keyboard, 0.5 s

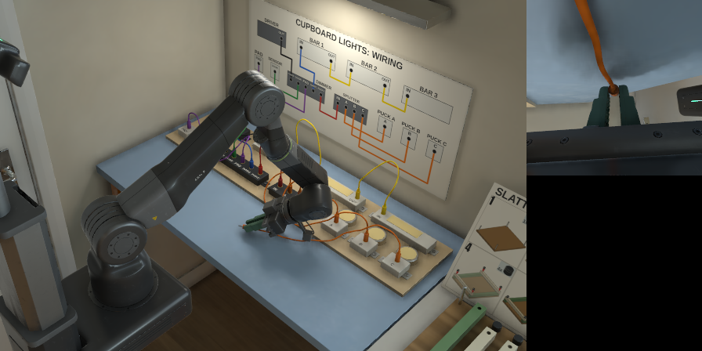R -21 1205 1319, -79 57 22, -26 0 -96, 12. Camera 1233, 1 61 79, 100 -1 0

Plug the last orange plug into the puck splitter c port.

> d46 r50 w6 k1 q22 l21 x11
